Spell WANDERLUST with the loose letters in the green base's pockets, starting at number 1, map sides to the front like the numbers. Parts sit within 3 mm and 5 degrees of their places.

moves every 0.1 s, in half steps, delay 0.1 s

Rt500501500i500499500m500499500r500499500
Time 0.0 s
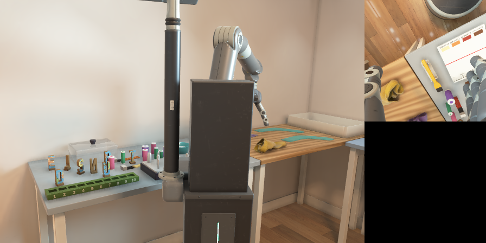C512 R589584646500600500400500497152t500408676i530590678m500590678r470590678e544486563

R500496500t500509500i500491500m500491500r500491500
R500490500t500512500i500488500m500488500r500488500
R500490500t500511499i500489499m500489499r500489499
Rt500508499i500490499m500490499r500490499
Rt500507500i500489500m500489500r500489500
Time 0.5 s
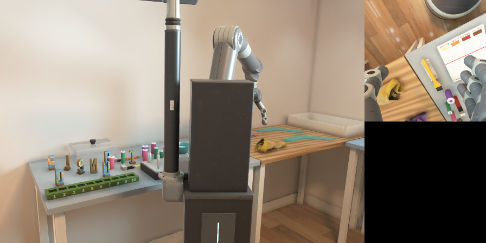C512 R589583646500600500400500497134t500420676i530577678m500577678r470577678e544486563

Rt500506500i500488500m500488500r500488500
Rt500507500i500488500m500488500r500488500
Rt500507499i500488500m500488500r500488500
R500492500t500508499i500488500m500488500r500488500e500492500
R500478500t500509499i500488500m500488500r500488500e500478500
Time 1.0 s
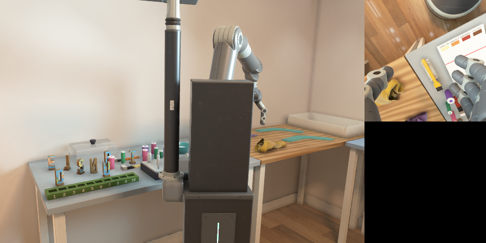C512 R589583646500600500400500497107t500429676i530559678m500559678r470559678e544486563

R500464500t500510500i500488500m500488500r500488500e500464500
R500452500t500510500i500488500m500488500r500488500e500458498
R500448500t500511500i500488500m500488500r500488500e498458498
R500454500t500511500i500488500m500488500r500488500e498460498
R500460500t500511500i500488500m500488500r500488500e500460500
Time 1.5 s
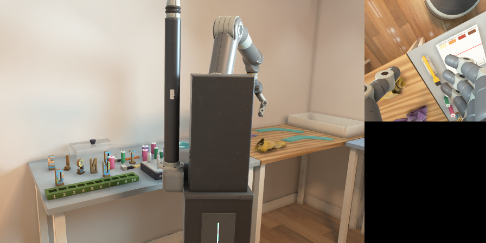C512 R589571646500600500400500497075t500443676i530541678m500541678r470541678e544476562

R500460500t500512500i500488500m500488500r500488500e500460500
R500462500t500512500i500489500m500489500r500489500e500460500
R500460500t500512500i500495500m500495500r500495500e500460500
R500460500t500512500i500496500m500496500r500496500e500460500
R500464500t500512500e500460500
